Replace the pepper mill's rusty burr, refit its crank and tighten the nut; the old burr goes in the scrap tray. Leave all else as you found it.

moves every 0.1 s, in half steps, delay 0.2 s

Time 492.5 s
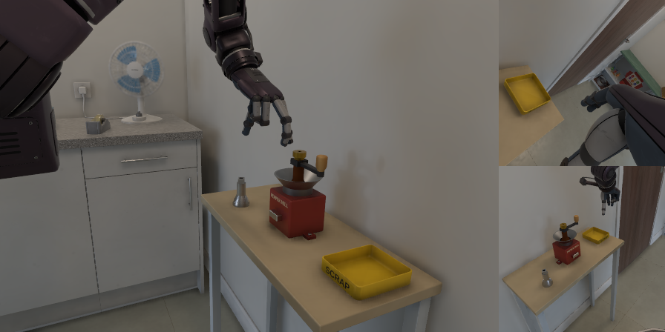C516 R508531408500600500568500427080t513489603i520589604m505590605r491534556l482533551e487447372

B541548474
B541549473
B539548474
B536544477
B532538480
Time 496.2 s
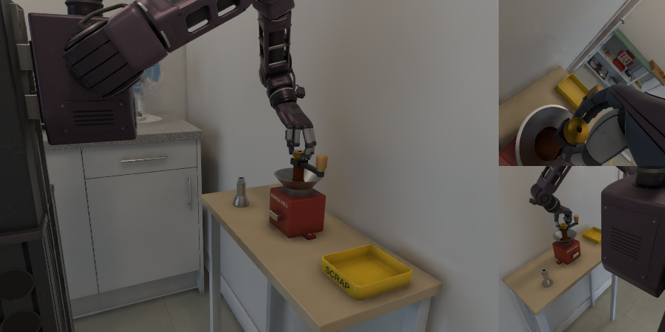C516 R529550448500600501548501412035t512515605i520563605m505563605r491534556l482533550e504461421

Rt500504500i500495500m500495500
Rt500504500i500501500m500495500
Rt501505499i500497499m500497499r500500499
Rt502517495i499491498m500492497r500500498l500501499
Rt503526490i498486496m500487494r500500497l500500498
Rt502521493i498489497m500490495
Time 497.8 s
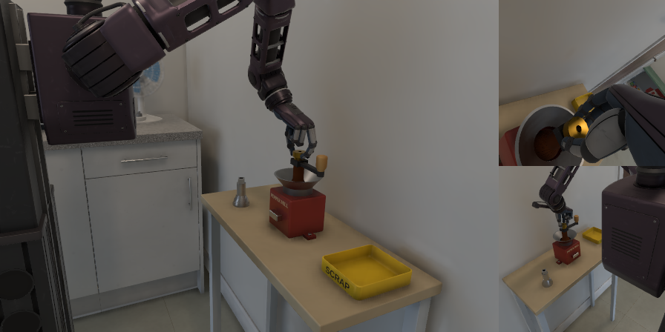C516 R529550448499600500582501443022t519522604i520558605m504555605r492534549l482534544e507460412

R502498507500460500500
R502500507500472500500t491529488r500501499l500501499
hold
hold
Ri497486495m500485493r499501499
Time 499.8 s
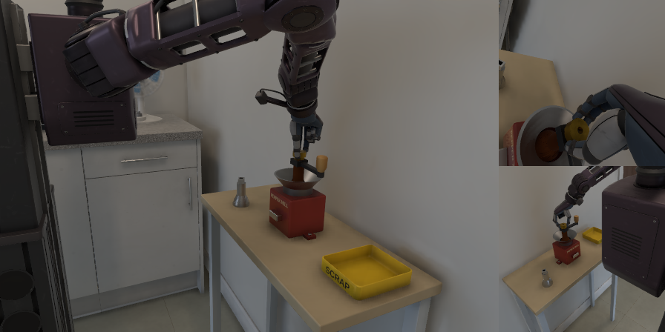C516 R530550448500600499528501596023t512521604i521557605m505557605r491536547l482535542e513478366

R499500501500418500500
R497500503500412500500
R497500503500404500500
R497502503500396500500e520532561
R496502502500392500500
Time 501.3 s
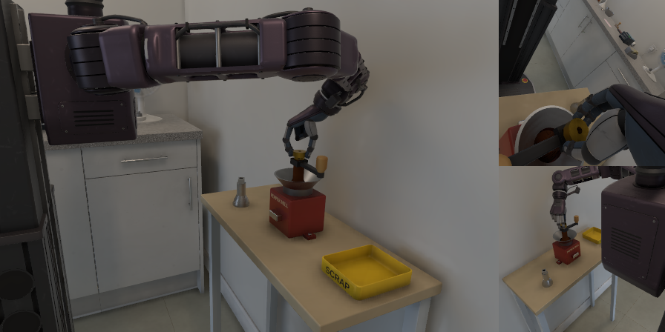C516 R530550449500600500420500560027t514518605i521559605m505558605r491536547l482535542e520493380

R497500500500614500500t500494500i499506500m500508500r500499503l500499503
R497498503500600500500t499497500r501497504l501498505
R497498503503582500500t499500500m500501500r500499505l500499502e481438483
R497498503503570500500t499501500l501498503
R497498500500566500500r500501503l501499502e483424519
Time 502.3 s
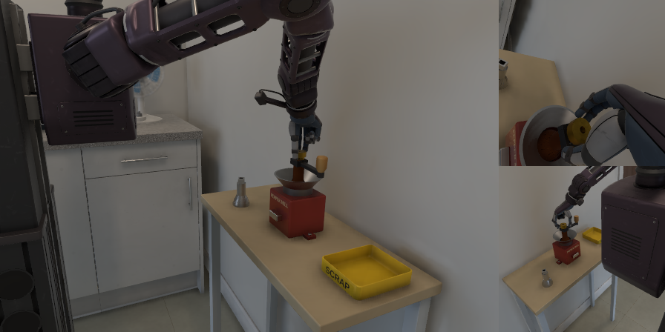C516 R529550448499600500548500588039t513513605i520565605m505565605r492534555l482532549e513476367

R499498504500610500500l500501501
R499498504501616499500e518490588
R497500503499616499500e506456616
R497500503499618499500e488428637
R499498501499618499500e468422643
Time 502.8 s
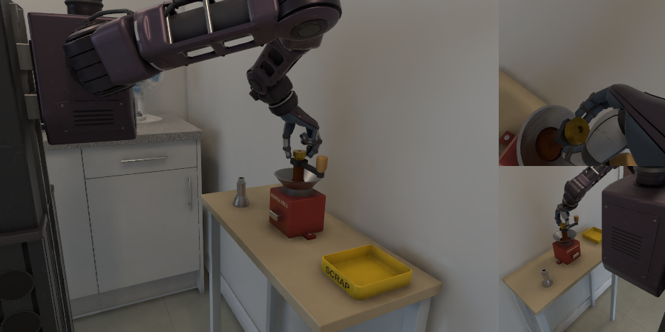C516 R530550448499600501599501515039t513513605i520565605m505565605r491534555l482533550e517477384

R497498500499618499500e454428638
R499496499499618499500e455456619
R500496500500620500500e463482598
R499498501500594500500e474496568
R497498503500548500500
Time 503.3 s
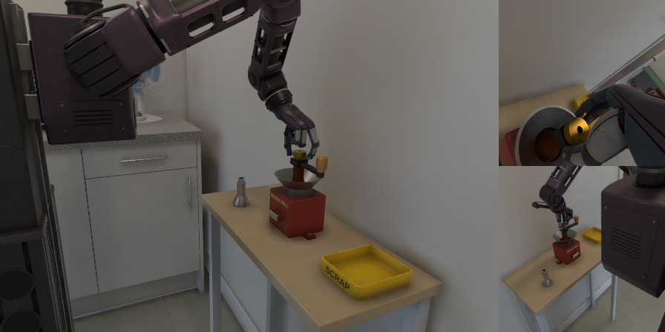C516 R530550448500600500562500422039t513513605i520565605m505565605r491534555l482533550e508463415

hold
hold
hold
Rt500505500i500495500m500495500
hold
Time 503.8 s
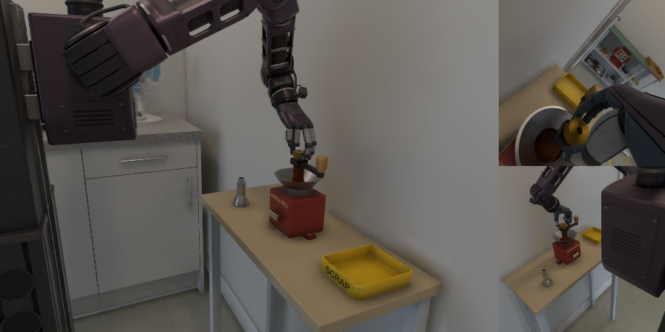C516 R530550448500600500544500410039t513513605i520565605m505565605r491534555l482533550e506463419

Rt500505500i500495500m500495500
Rt500504500i500495500m500495500
Rt500504500i500495500m500495500
Rt500499500i500498500m500495500
Rt500505499i500498499m500498499
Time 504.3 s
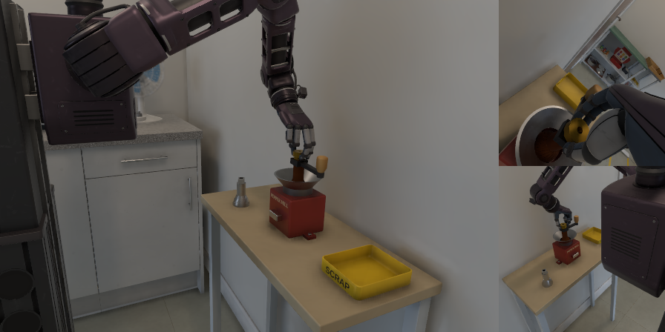C516 R530550448500600500545500411027t513518605i520559606m505558606r491534555l482533550e506463419

Rt501515496i499494498m500494497r500500498l500500498
Rt502524493i498490497m500491496l501500498
Rt502525492i498489497m500489496r500500497
R499498501500492500500i498488497l501500498
R499498501500454500500i499488497r500500498
R497498500500412500500r500500498l500500498
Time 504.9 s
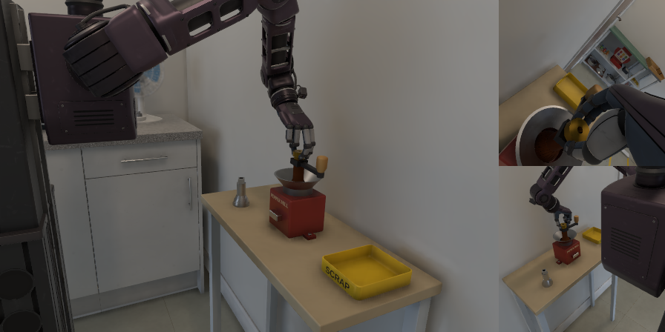C516 R530550448500600500546500411024t513521604i520558605m505557605r492534553l482533548e506463419

R497500500500388500500r500500498l500500498e515486433
R499500501500384500500e526502408
R499500501500382500500r500500498l500501498e531516391
R496500502500382500500e535544368
R497500503500384500500e534574351
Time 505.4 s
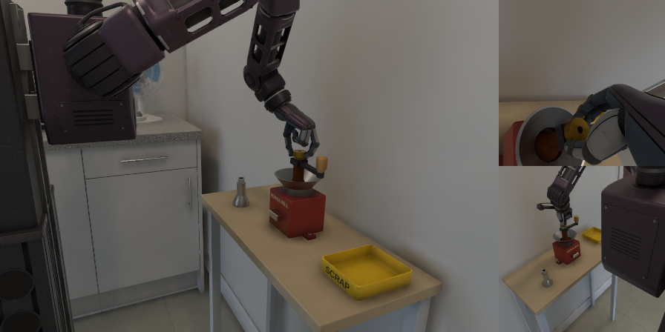C516 R530550448500600500599500483024t513521604i521558605m505557605r492534550l482534545e510462401

R497500503501384501500t502522493m500488495r500501498l500501498e522590350
R496500502500384500500e505588365
R497500500500390500500e492558404
R496500502500406500500
R496500502501420501500r500501499
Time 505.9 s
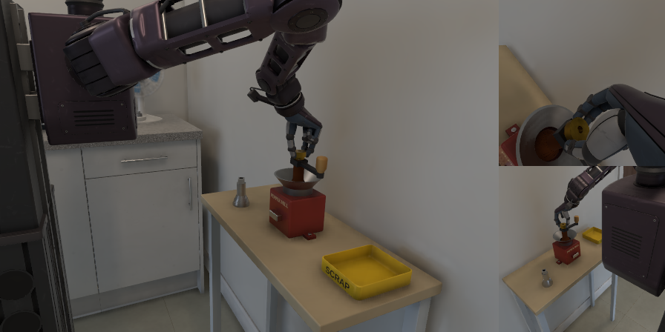C516 R530550448500600499566501575024t513521604i521558605m505557605r492535547l482535543e514480368

R496500502501430501500e497498492
R496500502501434501500e505532491
R497500500500430500500
R497500500499426501500
R496500502499418501500
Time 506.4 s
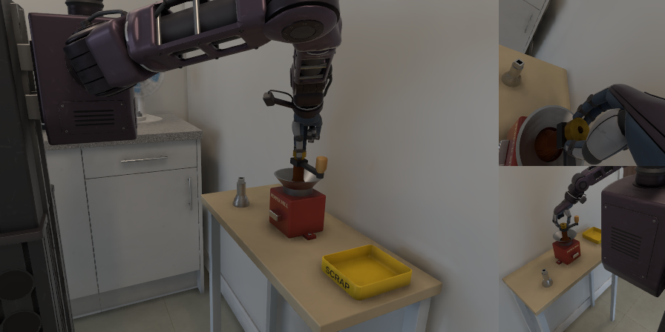C516 R530550448501600500506500600024t513521604i521558605m505557605r492535547l482535543e514484364

R496500502500402503500
R496500502501388501500e525540568
R494500500500382500500
R494500500500398500500e516500584
R494500500500442500500
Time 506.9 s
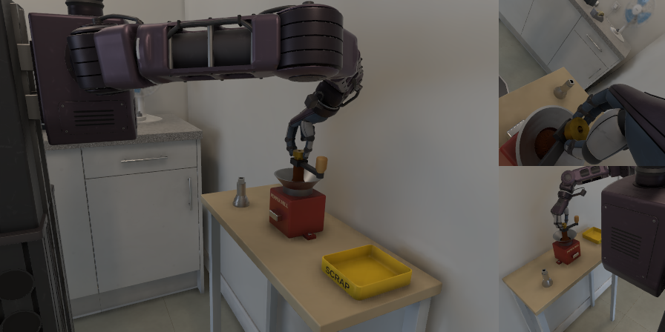C516 R530550448500600500427500569024t513521604i521558605m505557605r492535547l482535542e519495377

R496498499499480499500
R496500499
hold
Rt502520494i498490498m499490497r500501500
R496498499500502500500t501509498i499496499m500496499
R496498499500508500500t500499500i500501500m500501500r500499500
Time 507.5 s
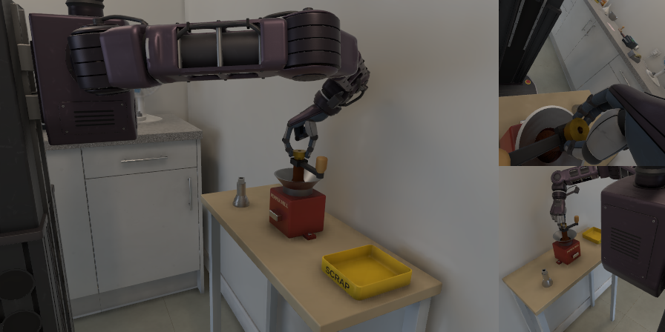C516 R530550448500600500412500547024t513520604i521557605m505557605r492536547l482535542e520494384

R497500500499542499500t500497500i500503500m501503500r500499500
R499500499497584497500t501496500i500505500m500505500e486484431
R497498497499610499500t501494500i500508500m500508500r500499502l500499503e478470416
R497498500501616499500t500495500i500505500m500506500r500499505
R497498503501604499500t500498500m500503500r500499504l501498505e476446452
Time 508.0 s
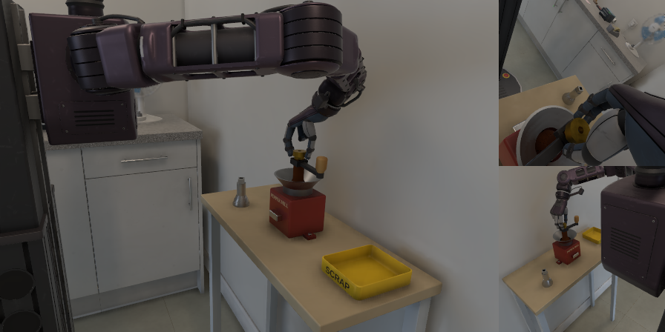C516 R530550448500600499445501583035t513515605i520563605m505562605r492535547l482535543e518491372

R497498503503584500500l500500503
R497498503503572500500t500501500r499501503l500500503
R497498500500568500500r500500503
R494498500499562501500r500501503e488446519
R496498502500558500500r500500502e497494500
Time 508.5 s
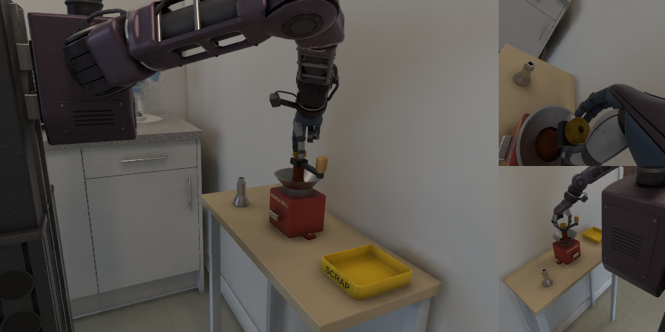C516 R530550448500600500517500599039t513513605i520565605m505565605r492534553l482534548e513475368

R497500503500558500500l501499501e508538483
R501498501500568500500
R501498501501588499500
R499498504501608499500
R497498506501616499500e520496582
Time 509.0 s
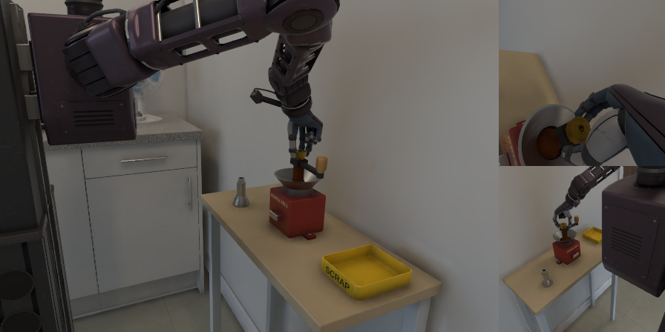C516 R530550448499600499570501572039t513514605i520565605m505565605r492534555l482533550e514479369

R497500503500618500500e509462613
R499500501500618500500e492432632
R499498501499616499500e472422639
R497498500497618500500e455428643
R499498499497618500500e454452623
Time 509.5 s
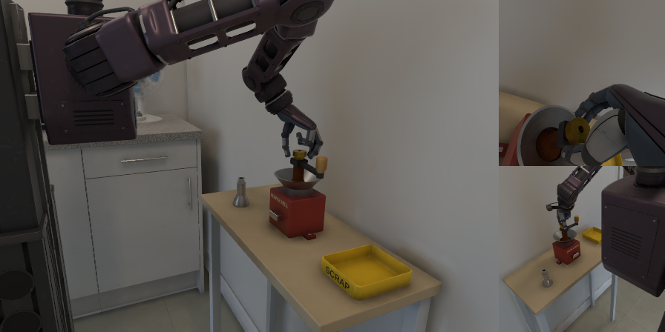C516 R530550448499600501598501478039t513514605i520565605m505565605r492534555l482533550e515469397

R500496500499620499500e462478603
R499496501500600500500e471494574
R497498503500558500500
hold
hold
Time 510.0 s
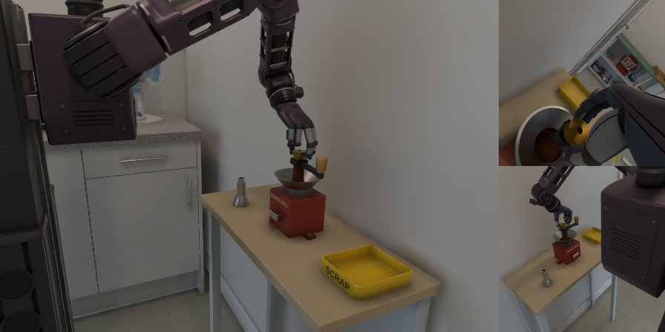C516 R530550448500600500546500411039t513514605i520565605m505565605r492534555l482533550e506463419

Rt500504500i500496500m500496500
Rt500505500i500495500m500495500
Ri500495500m500495500
Rt499504500i500495500m500495500
Rt499504500i500495500m500495500
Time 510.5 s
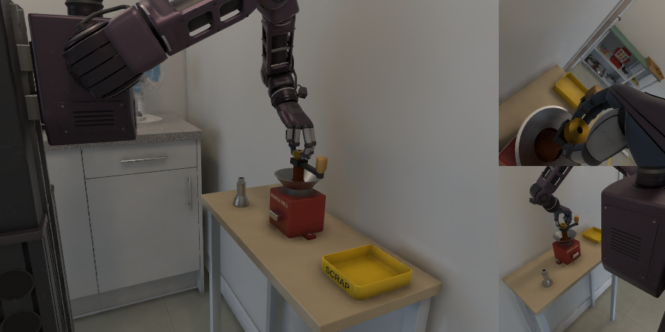C516 R530550448500600500545500411031t513518605i520561605m505561605r492534555l482533550e506464419

Rt500502500i499495500m500495500
Rt500503499i499498499m500499499
Rt501513497i499494498m500495498r500500499l500500499
Rt502522493i499490497m500491496r500500497l500500498
Rt502525492i499488497m500489496
R497498500500498500500t502523493i498488497l501500498
R497498500500462500500t502523493i498487497m499489496r500500498l501501498
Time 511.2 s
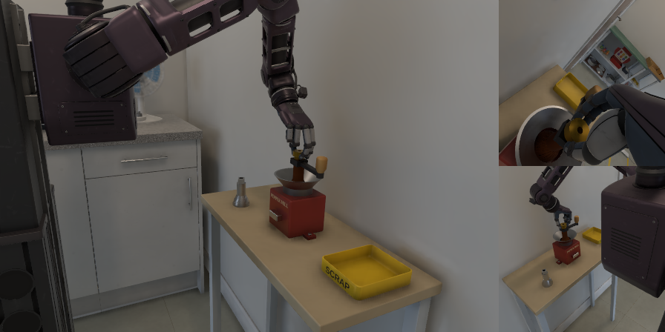C516 R530550448500600500545500411024t513520604i520558605m505557605r492534553l482533548e506464419

R499498499500418500500r500500498
R497498500500392500500r500500498l500500498e507478444
R497498500500384500500
R497500500500382500500r500500498l500500498e530510395
R496500502500382500500e544548362
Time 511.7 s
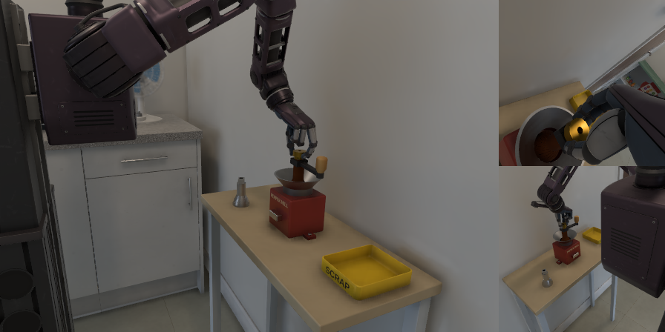C516 R530550448500600500586500449024t513521604i521557606m504557605r492534550l482533546e507459409

R496500502501384501500e542578342
R497500500503384500500r500501498l500501499e526590346
R496500502501384499500e509592361
R497500500500386500500e494566396
R497500500500398500500
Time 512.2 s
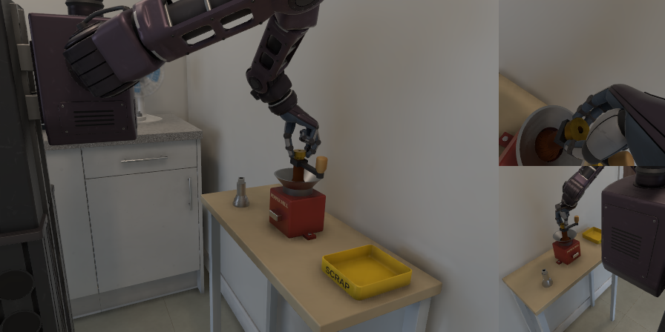C516 R530550448499600500587501549023t513521604i521558606m504557605r492535548l482534544e515476374

R497500500501416501500
R497500500501428501500e495500488
R497500500500430500500e504532487
R497500500500426500500
R497500500500424500500
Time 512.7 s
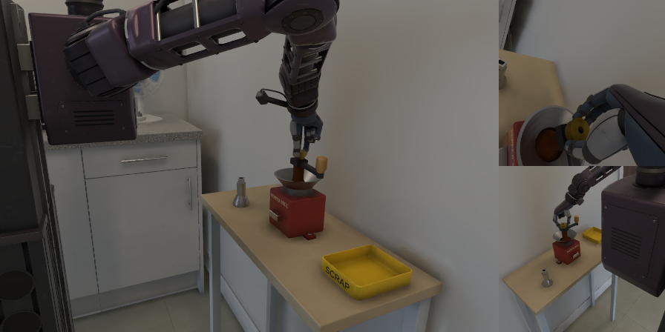C516 R530550448500600500526500597023t513521604i521557606m504557605r492535547l482534543e513481365

R497500500500416500500
R497500500500400500500
R497500500500388500500
R496500502500382500500e522520584
R496500502500398500500e516500584
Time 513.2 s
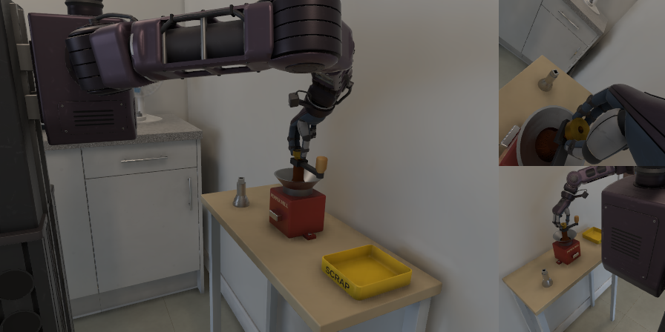C516 R530550448500600499452500588023t513521604i521557606m504557605r492535547l482534543e518495372

R496500502500440500500
hold
Rt500523492i497487496m501490496r499501499l500501499
R496500499
Rt500520494i498489497m500491497
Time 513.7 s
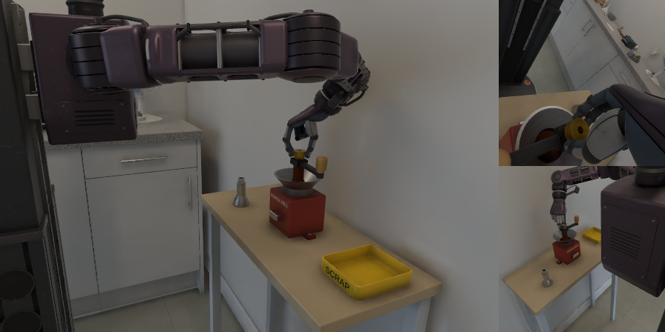C516 R530550448499600501412499547023t513521604i521557606m504557605r492535547l482534543e520495383

R497498500499502499500t500509498i500496499m500496499
R497498500500508500500t501500500i501501500m500501500r501499501l500499501
R497498500501542499500t501498500i500503500m500503500e494488462
R497500500500584497500t501496500i500505500m500504500
R497498497499610499500t501493500i499508500m500508500r500500502l500500501e479468419
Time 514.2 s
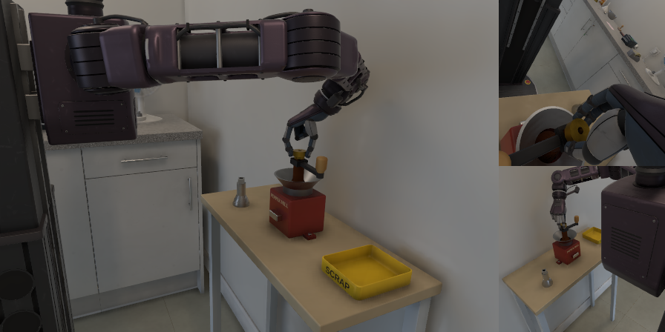C516 R530549448499600500415499552027t512519605i521558606m504558605r492535547l481535543e520494380

R497498500500616500500t500494500i500506500r500499503l501499504
R497496503503602500500t500497500i500503500m501503500
R497498503503584500500r500499505l500499502e480442477
R497498503500572500500t500501500i500499500l500500501
R497498503500566500500l500500501
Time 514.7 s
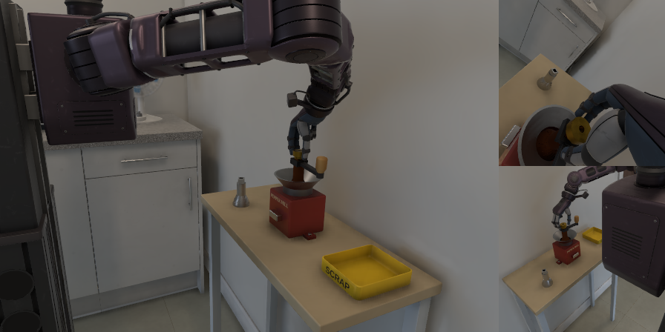C516 R530550448500600500487500599041t513512605i520566606m505566605r492534551l482533547e514483366

R496498502501562501500r500500502e489456512
R494498500501560501500l500500501e498504493
R499500501500560500500l500499503e508540483
R501498501500570500500
R501498501501592499500
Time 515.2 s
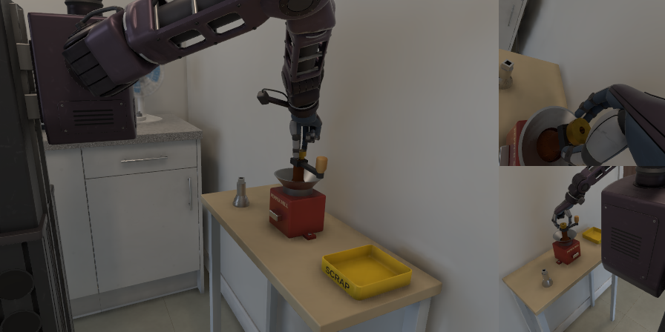C516 R529550448499600500542501591039t513513605i520565606m505565605r492533555l482533548e513477367

R499498504501610499500
R497498506501618499500e519488590
R499500504500616500500e505448620
R499500501499616499500e485422640
R497498500497618500500e465418646
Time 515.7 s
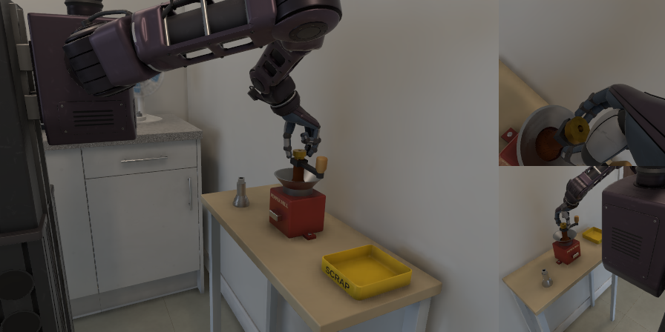C516 R529550448499600501596501527039t513513605i520565606m505565605r492533555l482532550e517476383

R497496500497620500500e454430641
R500496500499620499500e461464615
R500498500499620499500e470490594
R499498501500596500500e482504562
R497498503500552500500
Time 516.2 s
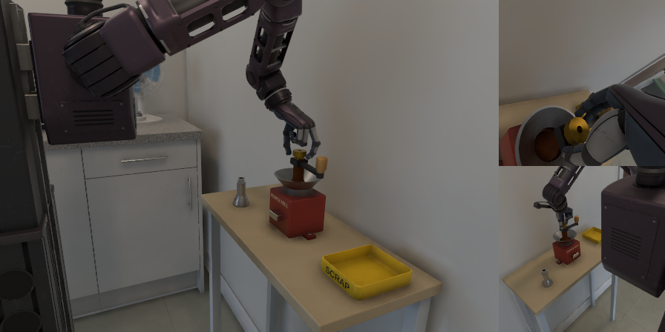C516 R530549448500600500572500430039t513513605i520565606m505565605r492533555l482532550e508463414

hold
hold
R497498500500500500500
hold
Rt500505500i500494500m500495500
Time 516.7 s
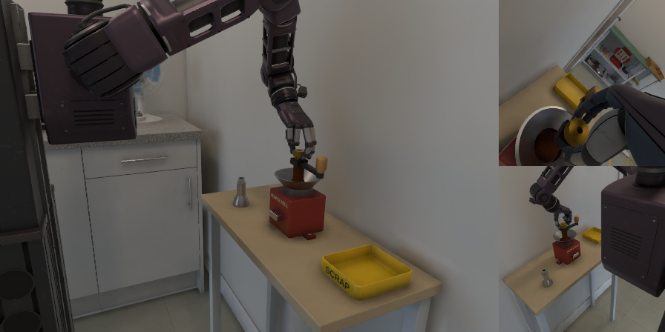C516 R530549448500600500544500410039t513513605i520565606m505565605r492533555l482532550e507464418

hold
R497500500t500505500i500494500m500495500
Rt500504500i500493500m500495500
Rt500504500i500493500m500495500
Rt500499500i499499500m500495500
Rt500504499i499495499m500498499
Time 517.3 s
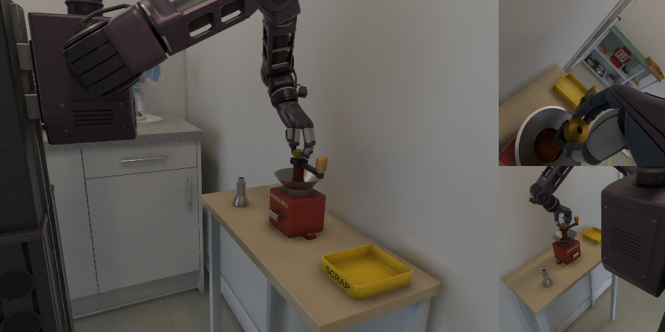C516 R530549448500600500545500410027t513518605i521558606m505558605r492533555l482532550e507464418

Rt501514496i498491497m500495497r499501499l501501498
Rt502523493i498487496m500492496r500500497
Rm500491497
R496498502500494500500t502521494r500500498l501500498
R499498501500458500500i499487496r500500498
R499498501500416500500t501518495i499488496m499493497r500500498l500500498
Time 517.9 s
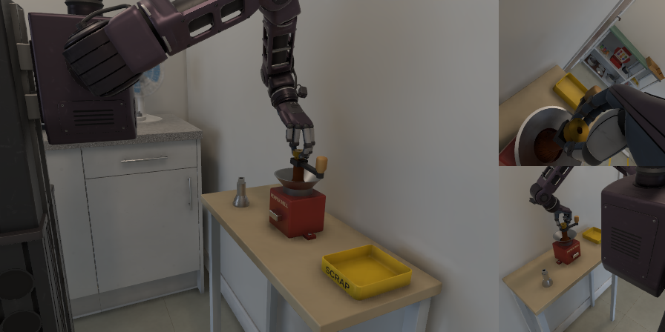C516 R530549448500600500546500411024t513520604i520557606m505556605r492534552l483533548e507464418

R497498500500390500500t501517496i499489497r500500498l500500498e505480440
R497498500500382500500t502519495i498488497m500492497r500500498l500500498
R496500502500382500500t502522494i498487496m500491497r500500498l500500498e524508398
R496500502500382500500t502524492i497485495m500490496e538544368
R496500502500382500500r499501498l500501498e538576346
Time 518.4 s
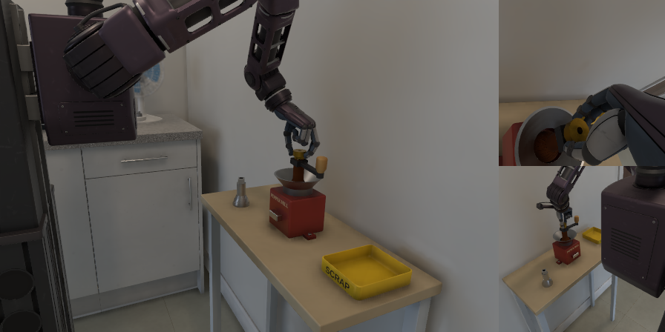C516 R530549448500600500598500481024t514520604i521557606m505556605r492533549l482533545e510461402

R496500502500382500500t501523493e526592346
R494500500500382500500e507588364
R496500499501386501500
R496500499501402501500r500501500l500501499
R496500499501422501500
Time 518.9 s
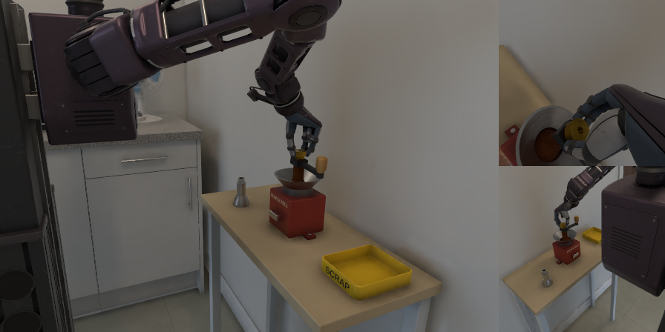C516 R530549448500600499566501575023t513521604i520557606m504557605r491534548l482534543e514478369

R497500500500432500500e497502489
R499500499500434500500
R499500499501434501500r500501499
R497500500501432501500
R497500500499426501500
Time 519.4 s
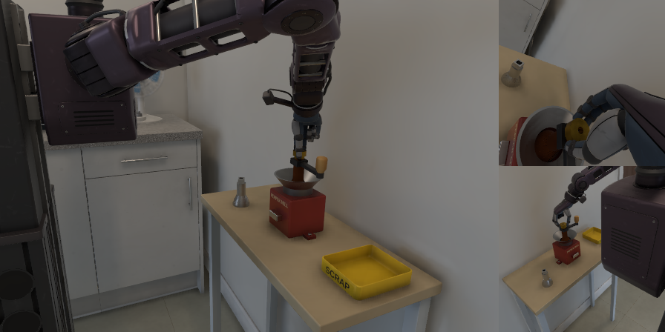C516 R530549448501600500508500600024t513521604i520557606m504557605r492535547l482535543e514481365

R497500500500410500500
R497500500500392500500e523540555
R497500500500382500500
R497500500500388500500e519516587
R497500500500428500500
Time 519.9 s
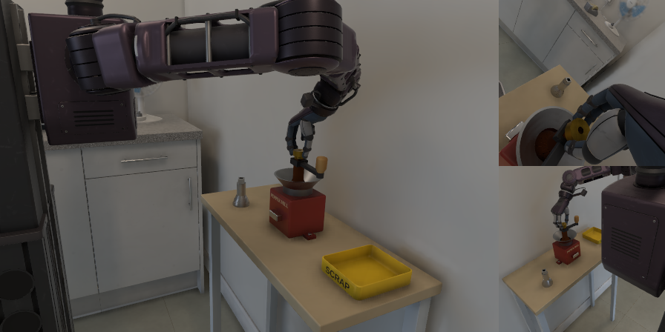C516 R530549448500600500432500573024t513521604i520557606m504557605r492536547l482535542e519493376

R497500500500470500500
hold
hold
R497500500499504499500t501517495i499489497m501492497
R497498500499514499500t500506499i500496499m500497499
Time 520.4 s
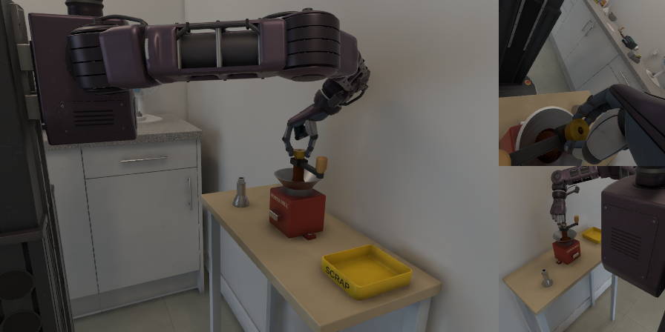C516 R530549448499600500412499547024t513520604i520557606m504557605r492536547l482535542e520494383

R496498499499550499500t500499500i500501500m500501500e492488455
R497500500501590499500t500497500i499504500m499503500
R499500499501612499500t501496500i499505500m500505500e477468418
R499498499501614499500t501493500i499508500m500508500r500499503l500499503
R497496503500598500500t500496500i500505500m501508500e476444457
